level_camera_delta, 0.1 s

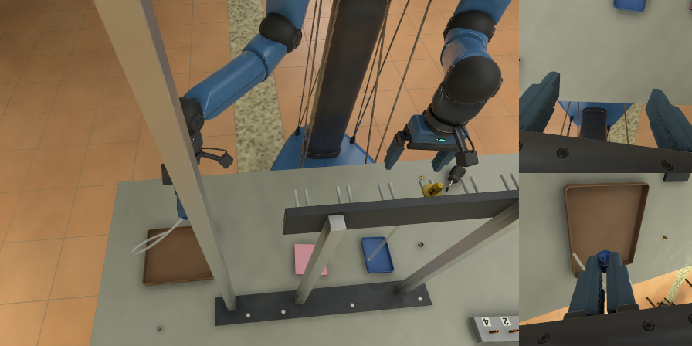R -172 663 331, -13 89 -44, 32 -38 -87, 10. L 333 573 397, -2 100 -2, -100 -2 4, 94. Camera 794, 0 84 54, 100 0 0

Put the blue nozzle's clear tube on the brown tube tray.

R528531500502474512490 L500500500
